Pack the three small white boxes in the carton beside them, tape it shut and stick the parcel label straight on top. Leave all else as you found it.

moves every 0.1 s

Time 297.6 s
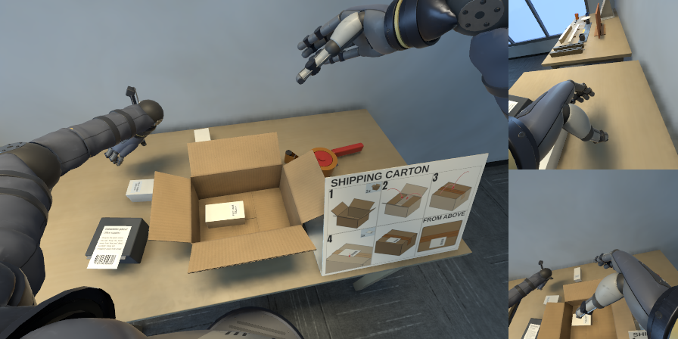C553 R517552346425566507517509598096t515488623i521606624m504606625r487607622l472604602e606567288 L389651385478591534584500554082t515501625i521405626m504405625r487404622l472405607e398583311 E512553

hold
hold
B500500495
B500500483
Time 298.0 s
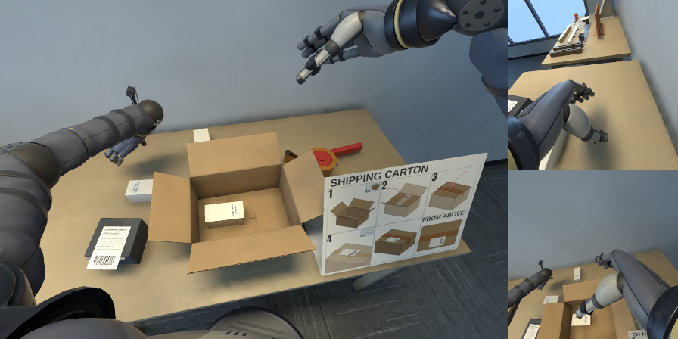C553 R517552346425566507517509598096t515488623i521606624m504606625r487607622l472604602e606567288 L389651385478591534584500554082t515501625i521405626m504405625r487404622l472405607e397583310 E512553

B500500465
R503500500 L503500501 B500500449
L504499501 B500500439
B500500435
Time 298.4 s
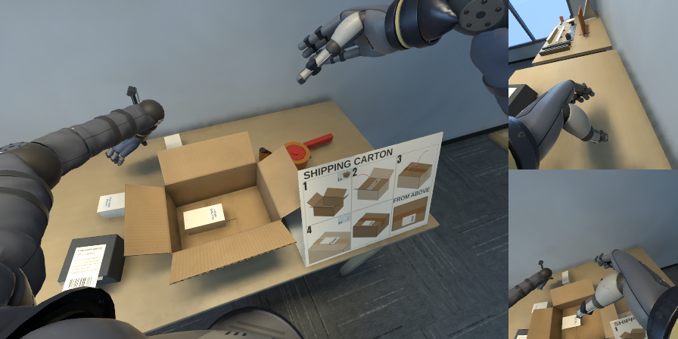C553 R517552346425566507517509598096t515488623i521606624m504606625r487607622l472604602e605567290 L389651385478591534584500554082t515501625i521405626m504405625r487404622l472405607e396583308 E512553

B500500437
L499500499 B500500446
B500500461
B500500478
